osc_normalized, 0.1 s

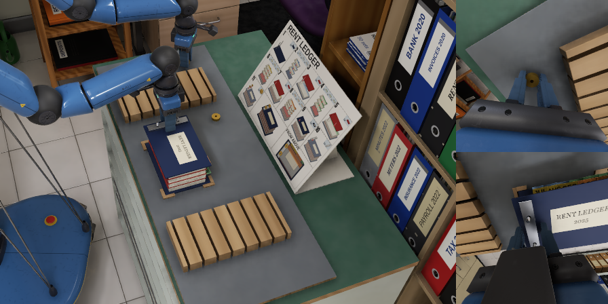R 563 0 108, 0 0 -100, 36 -93 0, 34. L 600 364 28, 0 0 -100, -25 -97 0, 25. Base. Camera 663 -1153 1309, 4 66 -75, 100 -1 5

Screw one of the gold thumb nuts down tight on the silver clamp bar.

[0.002, -0.004, 0.039, 0.000, 0.000, 0.000, 0.28, 0.006, -0.038, 0.056, -0.009, -0.010, -0.016, 1.00, 0.000, 0.000, 0.000]
